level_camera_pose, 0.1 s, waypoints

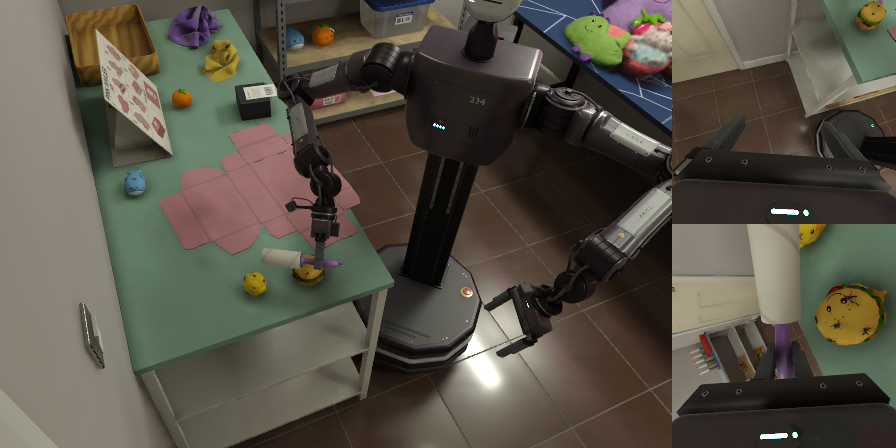R 1 1120 851, -6 71 -70, 8 70 70, 21. L 414 1070 639, -58 82 -3, -5 0 100, 110. Base. Camera 2015, 3 75 66, 100 -4 0
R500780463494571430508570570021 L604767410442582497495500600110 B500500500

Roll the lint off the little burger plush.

R502780460494571430508570571000 L604767410443582497495499600110 B498501486
